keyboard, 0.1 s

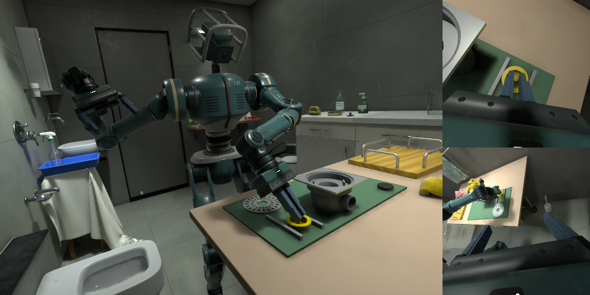R -301 17 611, 67 62 -39, -67 30 -68, 110. L 156 278 473, 44 78 -45, -73 1 -69, 11. Base. Camera 322, -2 20 98, 99 10 0

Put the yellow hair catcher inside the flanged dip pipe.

L> d1 r4 x3
